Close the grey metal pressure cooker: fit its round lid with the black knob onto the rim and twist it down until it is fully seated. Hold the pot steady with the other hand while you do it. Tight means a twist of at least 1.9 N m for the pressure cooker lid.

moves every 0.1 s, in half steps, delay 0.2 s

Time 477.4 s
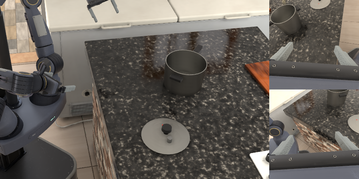C540 R444765566547552571582504443110e344741552 L482769702548562438413524457110e388747699

hold
R498500499 L505506484500498497500
L512518461496494495500
L520526440494490491500
L528532423492488487500
L532536411491486486500
L532538409490486487500
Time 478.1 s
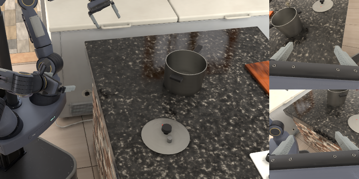C540 R444765566547552571582504443110e344741552 L485773692554558439417527452110e383748697

L534536408490486487500
L536532409488486489494
L536530409489486492500
L537530408489484492488
L540526410488484493500
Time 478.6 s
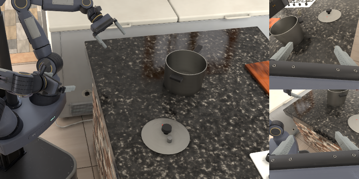C540 R444765566547552571582504443110e344741552 L495783667568545442427531439110e377750696

L542524409489484494494
L542524409488484496500
L540522410488482499493
L543520410489482502500
L546520407489480502494
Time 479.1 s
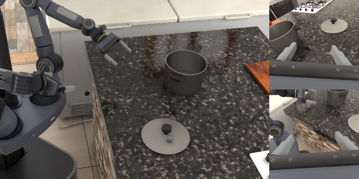C540 R444765566547552571582504443110e344741552 L506791643578536449439527426086e388747699

L546516407490480503500
L546516409489480504494
L545516414490478507500
R499498502 L546516409491478508494
L546516412492478511500
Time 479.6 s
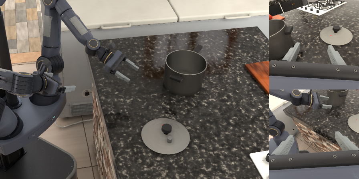C540 R444765566547552571582504443110e344741552 L519796618585535461454517413073e417741693

L547516415492476511494
L548516416493476512500
L548516416493474512495
L548516421495474514500
L549518422494474515500
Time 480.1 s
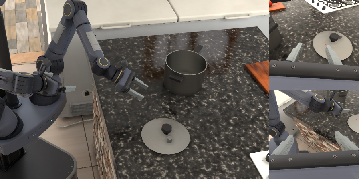C540 R444765566547552571582504443110e344741552 L533802593588543479474506404056e445743671

L552522421495474516500
L555524424496474515500
L554528428497480510500
L555532434498490506500
L551534453
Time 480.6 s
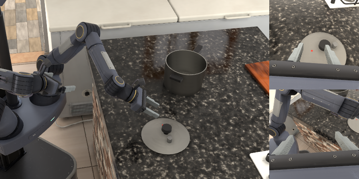C540 R444765566547552571582504443110e344741552 L547808572583556498498500400056e462756643

L541530476
L526518492
L511506498
hold
L499496502
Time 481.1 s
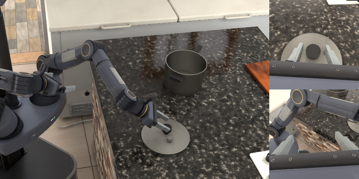C540 R444765566547552571582504443110e344741552 L557817562582558500500500400056e469770629

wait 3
L498496503
hold
hold
L499498502
hold
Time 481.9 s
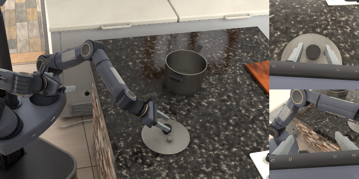C540 R444765566547552571582504443110e344741552 L557816562582557500500500400056e469770629

L500500503
L506510502
L516522502
L522530501
L520532503
L516526502
L510516503500500500460
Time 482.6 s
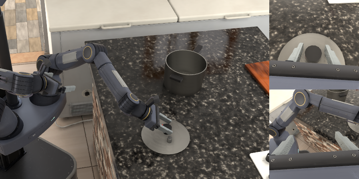C540 R444765566547552571582504443110e344741552 L562823562582557500500500400056e472774627

L503508502500500500460
L500504500500500500460
hold
L499500502500500500460
L499498502500500500490
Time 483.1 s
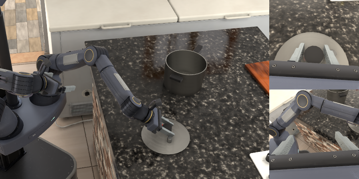C540 R444765566547552571582504443110e344741552 L563825562582557500500500400047e473776627

L499498502500500500490
L499498502500500500490
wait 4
R520510517493502492491 L498476503
R543522535486504485483 L500450507
R560532550481506478500 L502424517500494500500
R569540558479508474478 L504410528500488500500
R574544558476508472500 L509408542498486499500
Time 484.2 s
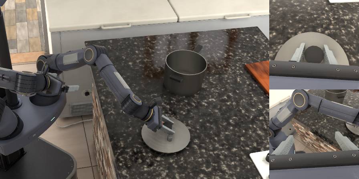C540 R449767569550553568581497442106e344741552 L563821563582557500500500400047e472774627

R579546558473508472492 L514410558498484499500
R579546558473508472500 L517422573500482500500
R579546558476506472491 L518434579500482500500
R581546556475506471500 L521440588500482497500
R577544554473506472492 L521450591501482498500
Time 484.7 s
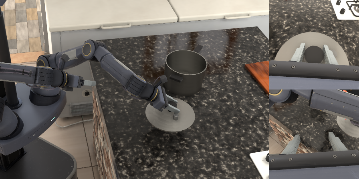C540 R470779584568552552573465441076e352740552 L566798575581558511514500401047e471770630

R579542555473506472500 L524458598500482500500
R580538553475506471491 L522466597500482500500
R579536552475504471500 L522472600500482500500
R580534550475504471492 L522476600500482500500
R583532550475502471500 L523482603500482500500
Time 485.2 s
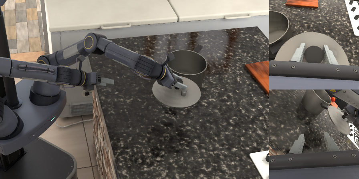C540 R493792599582543537557434451050e373740556 L573786601578557525531500405047e471766639

R581530549475502473491 L522486600500482500500
R581526546475502473500 L521488598500482500500
R582524547475502471500 L521490601501482498500
R583522546475502471500 L523496603501482498500
R585518544475502471500 L522500600500482500500
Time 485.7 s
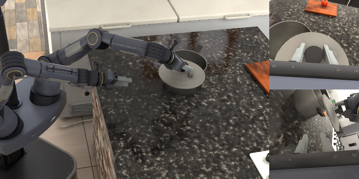C540 R515800612592529526536412469033e399747566 L581782628572558538546500411047e474766648

R587514541475500471500 L520502596500484500500
R587510538475500471500 L516502588500486500500
R585506534478500473500 L511502568498490499500
R583504530481500476500 L507502550
R570502520 L502500527501498498500
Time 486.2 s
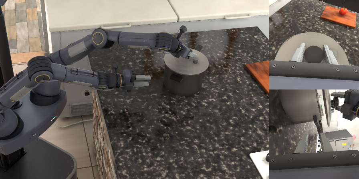C540 R539805624597509521511401491033e421762580 L588783655566558549559500420047e479770655

R550500513496500495500
R526496505
hold
R498496499
R498498499
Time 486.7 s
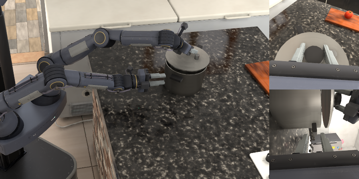C540 R556806630598500521500400500033e431777588 L589784662565557550561500421047e479771658

hold
hold
R494496498 L494496498
R492494497 L492496497
hold
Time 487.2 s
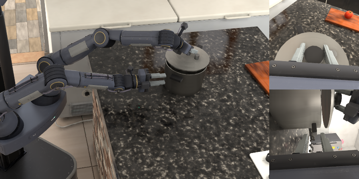C540 R556806630598500521500400500033e431778588 L589784662565557550561500421047e479771658

hold
hold
R513498502
R530498507
R540498507
R540498507500500500467
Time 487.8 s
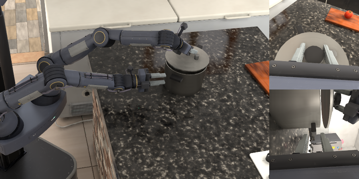C540 R557806630598500521500400500033e432778588 L589784662565557550561500421047e479770658

R535498507
R524496508
R509496504
hold
hold
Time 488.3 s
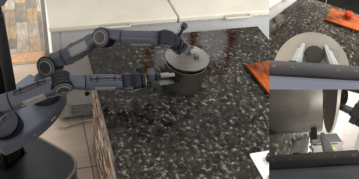C540 R568806632598500521500400500029e437791595 L589784662565557550561500421047e479770658

hold
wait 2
L496504499
L496514499
L494518501
L494518501499500502500
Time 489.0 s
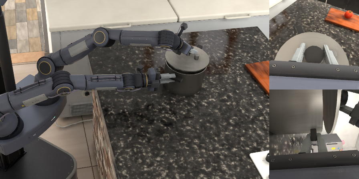C540 R568806632598500521500400500015e437792595 L589785662565557550561500421047e479770658

L496514499
L497510498500502500500
L497504498500508500500
L498498496500516500500e488484516
L499498494500526500500
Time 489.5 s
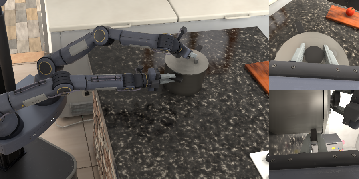C540 R568806632598500521500400500015e437792595 L589790662565558550561500421047e478769661

L500498493500532500500
L499498492500534500500
L499498492500534500500
L500498490500538500500
L500498490500538500500
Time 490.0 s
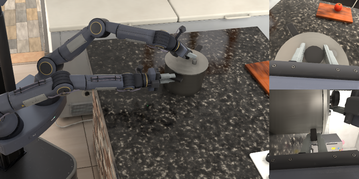C540 R568806632598500521500400500015e437792595 L590790661574557534542500409047e473763669

L498498489500540500500
L496500489499540502500
L493500490499540502500
L491500488499540502500
L491500488500542500500
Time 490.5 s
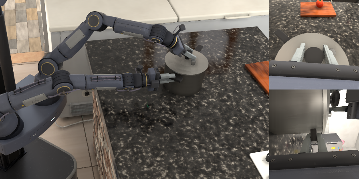C540 R568806632598500520500400500015e436792596 L591790659581557511513500401046e469761679

L491500488502542501500
L490500490502542501500
L488500489500542503500
L487502490499540502500
L486500492499540502500
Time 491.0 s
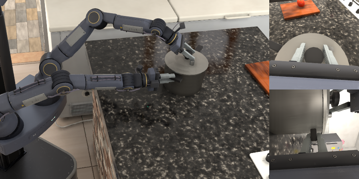C540 R567806632598500520500400500015e436792596 L591790656581557485482501402046e469764689

L486500492498538503500
L486500495498534503500
L485500496498530503500
R501498496 L484502498499528504500e520538517
L484502498
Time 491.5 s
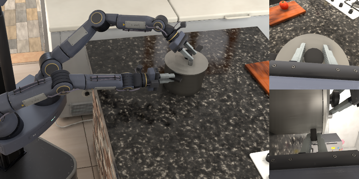C540 R567806632598500520500400500015e436791596 L591790654575556466458501409045e472771694

L484502501499518504500
hold
hold
L486504502500514503510
L486504502500510503500
L488504503499508504500
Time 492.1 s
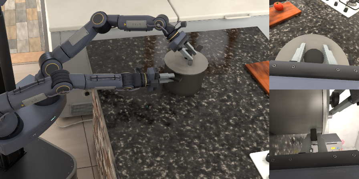C540 R567806633598500520500400500015e436791595 L591790654573556462453501412045e473773696

L486504502499506504500
L486504499499500504500
R501498496500502500521 L484502498500496503500
L487502500500486503500
L489502502500476503500
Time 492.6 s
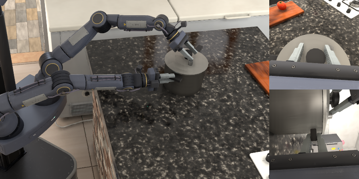C540 R567806632598500521500400500015e437791595 L591790655575556465458500409054e473772696

L490504503499470504500
L493500502499472504500
R494500498 L489478502499482502500
R490498497 L479454502500494500515
R470496493 L458438506
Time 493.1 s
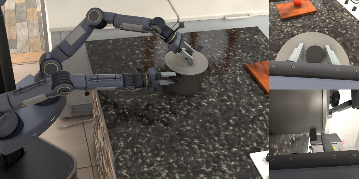C540 R568806632598500520500400500036e437792595 L590790657580558486483500401054e468764690

R448498489 L441438508
R430496487 L430448510
R419498484 L427462510
R418498483e461434473 L437472507
R423498482e461444478 L451478505
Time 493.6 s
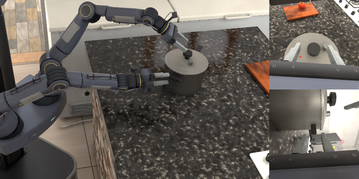C540 R558806630598500520500400500036e432779589 L578776659581557487484500401070e458756692

R436498485e470456480 L472488504
R450498487e478470483
R473500492e488486493
R490500497
hold
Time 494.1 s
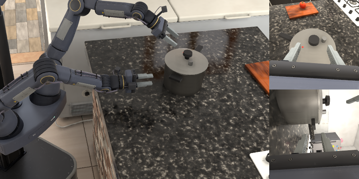C540 R539806626598500520500400500036e423765582 L568772660581558487484500401070e447750693

L496496499
hold
hold
hold
hold
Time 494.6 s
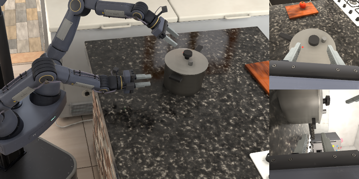C540 R538806626598500520500400500036e422764582 L568772660581558487484500401070e447750693

hold
hold
hold
hold
hold
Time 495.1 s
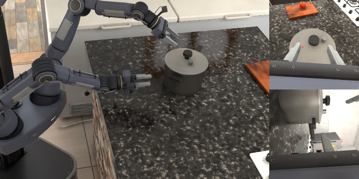C540 R538806626598500520500400500036e422764582 L568772660581558487484500401070e447750693

done
